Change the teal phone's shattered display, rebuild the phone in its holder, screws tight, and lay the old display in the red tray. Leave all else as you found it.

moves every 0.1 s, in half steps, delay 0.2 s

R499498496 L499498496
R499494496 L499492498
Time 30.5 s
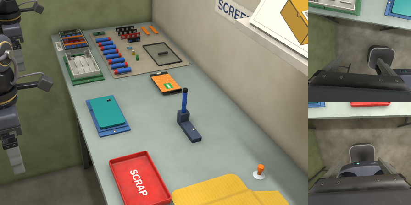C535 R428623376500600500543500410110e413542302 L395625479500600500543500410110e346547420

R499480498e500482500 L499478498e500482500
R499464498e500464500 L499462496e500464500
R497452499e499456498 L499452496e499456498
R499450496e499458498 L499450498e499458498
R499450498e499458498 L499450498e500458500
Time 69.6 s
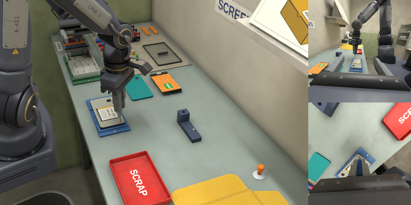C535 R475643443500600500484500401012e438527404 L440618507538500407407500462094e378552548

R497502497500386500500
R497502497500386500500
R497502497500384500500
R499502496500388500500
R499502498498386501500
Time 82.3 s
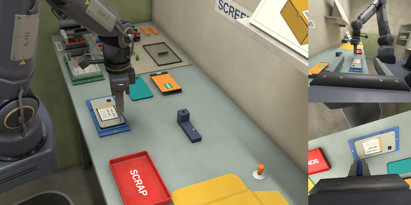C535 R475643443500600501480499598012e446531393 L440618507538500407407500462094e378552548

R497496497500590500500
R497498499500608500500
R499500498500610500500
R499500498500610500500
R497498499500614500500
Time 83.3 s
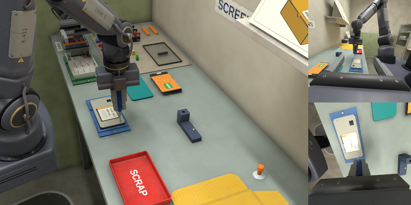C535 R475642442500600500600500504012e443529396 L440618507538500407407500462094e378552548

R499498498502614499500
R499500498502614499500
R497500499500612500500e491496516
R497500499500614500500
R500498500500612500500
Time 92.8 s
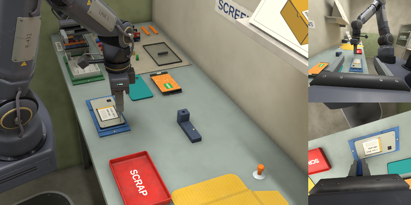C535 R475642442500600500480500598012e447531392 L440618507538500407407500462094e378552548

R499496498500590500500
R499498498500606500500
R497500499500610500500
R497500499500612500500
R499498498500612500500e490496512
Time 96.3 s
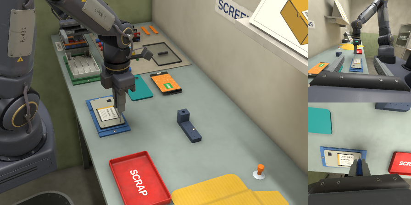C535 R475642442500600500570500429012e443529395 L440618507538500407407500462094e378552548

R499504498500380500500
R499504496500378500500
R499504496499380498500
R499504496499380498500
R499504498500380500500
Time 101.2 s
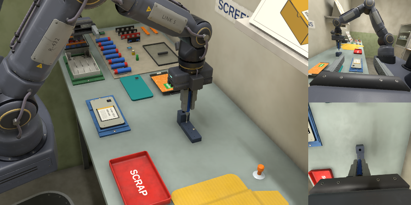C535 R524640441500600500593500538012e466541406 L440618507538500407407500462094e378552548

R499506498
R499504498
hold
R497502499
hold
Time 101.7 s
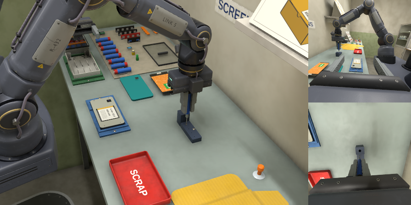C535 R524643441500600499593500538012e467542406 L440618507538500407407500462094e378552548

hold
hold
R499500498
R499502498
R497500499
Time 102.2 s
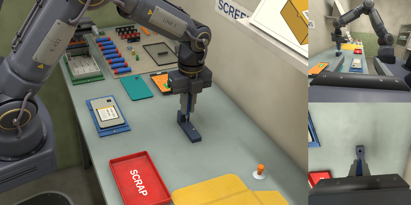C535 R524643441500600499593500538012e467542406 L440618507538500407407500462094e378552548

R493498498
R492498497
R492498497
R490498495501500502500
R490498495
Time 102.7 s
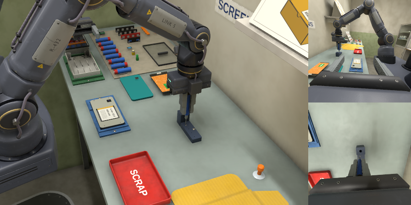C535 R523643441501600500593500538012e467541406 L440618507538500407407500462094e378552548

R490496495
R490496497
R493492498
R497486497
R497482497
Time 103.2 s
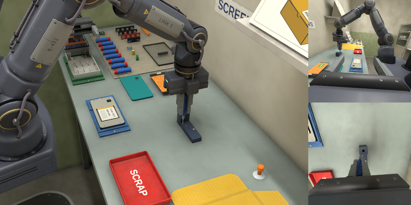C535 R521643440500600500593500538012e465540405 L440618507538500407407500462094e378552548

R496482500
R496488500
hold
hold
hold
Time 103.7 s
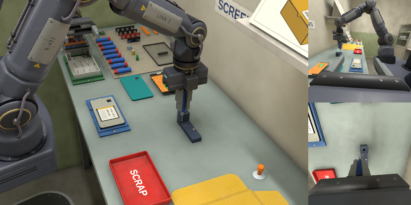C535 R520639440500600500593500538012e464539404 L440618507538500407407500462094e378552548

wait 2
R487494499500520500500
R474490499500544500500
R461488498500566500500
R452492497500582500500
R447494496500594500500
R445496497500600500500
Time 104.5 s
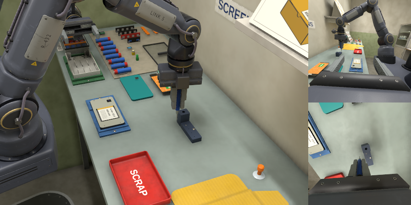C535 R514638439500600500600500500012e458535403 L440618507538500407407500462094e378552548

R444498498500602500500
R444500498500602500500
R444500498501604502500e464484501
R444498498501604502500
R444498498500602500500
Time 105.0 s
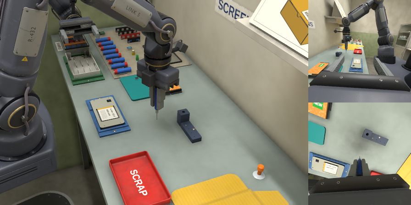C535 R499638439500600500559500419012e448530402 L440618507538500407407500462094e378552548

R444498498500602500500
R444498498500602500500
R444500498500602500500
R443500496500604500500
R441502497501602502500
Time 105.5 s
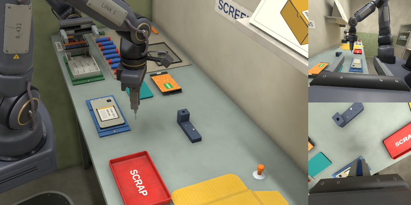C535 R484637439500600500467500406012e439528398 L440618507538500407407500462094e378552548

R439506497501594502500
R439508497500584500500
R450508498500564500500
R463508497500544500500
R478504498500524500500
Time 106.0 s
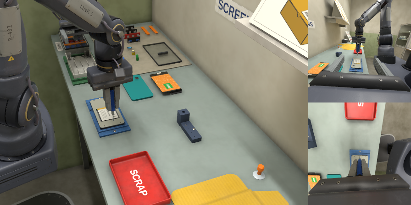C535 R468639438500600500407500464012e434527391 L440618507538500407407500462094e378552548

hold
hold
hold
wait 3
R499504498
R499510498
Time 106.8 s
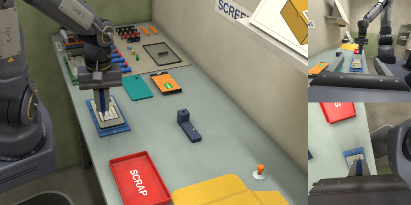C535 R464640438500600500402500479012e433527390 L440618507538500407407500462094e378552548

R497510499500502500500
R497510499
R499508498
R499506498500492500500
R499504498500452500500
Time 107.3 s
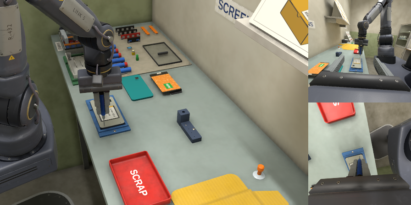C535 R464643438500600500402500480012e434527394 L440618507538500407407500462094e378552548

R499504498500410500500
R499502498502390499500
R499504498502386499500
R499504498500386500500
R499504498500386500500
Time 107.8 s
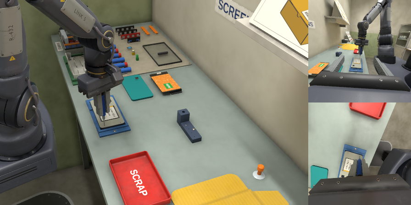C535 R464643438500600500444500417012e435527392 L440618507538500407407500462094e378552548

R497504499500386500500
R497504497499384498500
R499504496500386500500
R499504496500388500500
R499504498500386500500
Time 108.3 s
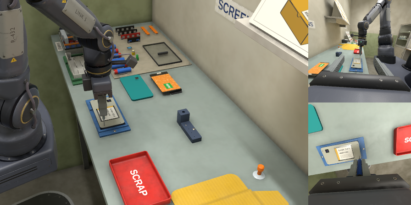C535 R464643438500600500546500411012e437528391 L440618507538500407407500462094e378552548

R499504498500386500500
R499504498500384500500
R499504498499386498500
R499504498499386498500
R499504498500386500500
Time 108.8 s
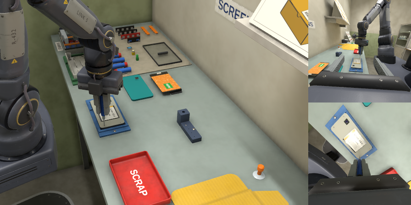C535 R464643438500600500600500498012e438528390 L440618507538500407407500462094e378552548

R499504498500384500500
R499504498500386500500
R499504498502388499500
R499504498502388499500
R499504498501384497500
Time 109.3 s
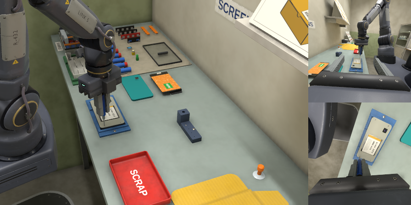C535 R464643438499600500550500587012e439529389 L440618507538500407407500462094e378552548

R499504498499392498500
R499504498500434500500
R499504498500476500500
hold
hold
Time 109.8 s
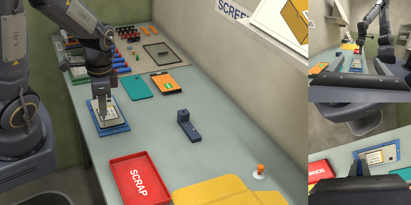C535 R464643438500600500480500598012e439529388 L440618507538500407407500462094e378552548

R499500498
R499496498500508500500
R499496498500546500500
R499496498502588499500
R499498498500610500500
R499498498500610500500e495498508
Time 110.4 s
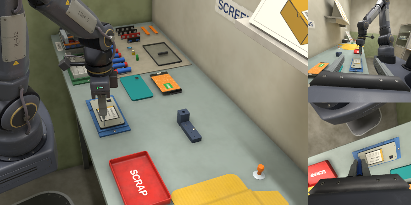C535 R464642438500600500504500600012e438529388 L440618507538500407407500462094e378552548

R499498498500610500500
R497498499500612500500
R497500499500614500500
R497500499500612500500
R499500498500612500500
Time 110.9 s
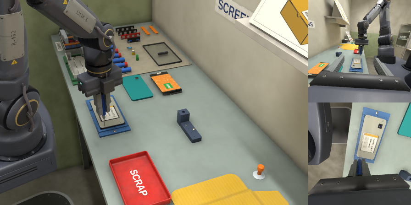C535 R464642438500600500589500545012e437529389 L440618507538500407407500462094e378552548

R499498498500614500500
R497498499500612500500
R497500499500612500500
R497500499500612500500
R499498498500612500500
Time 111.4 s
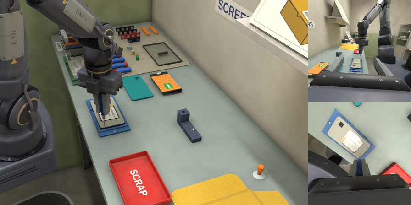C535 R464642438500600500582500443012e437528389 L440618507538500407407500462094e378552548

R499498498500612500500
R499500498502614499500
R497500499502612499500
R497498499500614500500
R500498500500614500500e493496511
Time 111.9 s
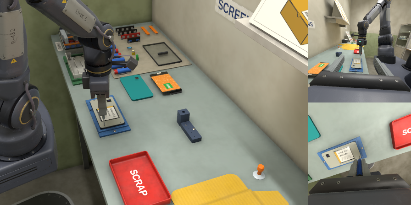C535 R464642438500600500490500400012e436528390 L440618507538500407407500462094e378552548

R500500500500612500500
R497500499500614500500
R499500498502604499500
R499502498502564499500
R499506498500516500500
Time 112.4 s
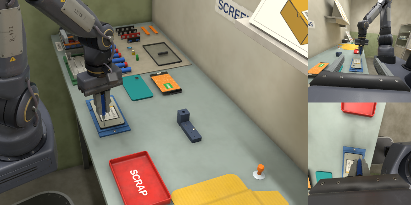C535 R464642438500600500408500461012e435527392 L440618507538500407407500462094e378552548

R497504499500456500500
R497502499500410500500
R497504499500390500500
R497504499500384500500
R497504497500384500500
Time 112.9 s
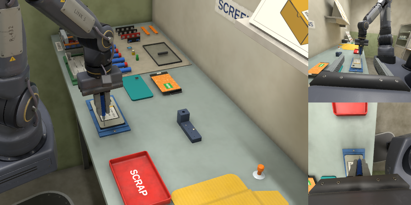C535 R464643438500600500421500439012e436528392 L440618507538500407407500462094e378552548

R499504496500386500500
R499504496500386500500
R499504496498386501500
R497504497498384501500
R497504497500384500500
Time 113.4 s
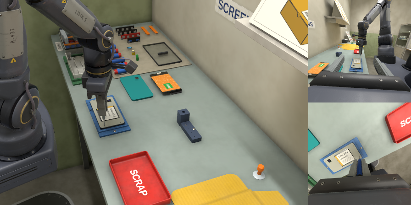C535 R464643438500600501516501401012e437528390 L440618507538500407407500462094e378552548

R499504496500382500500
R499504496500382500500
R499504496497384499500
R499504496499384498500
R499504496500386500500
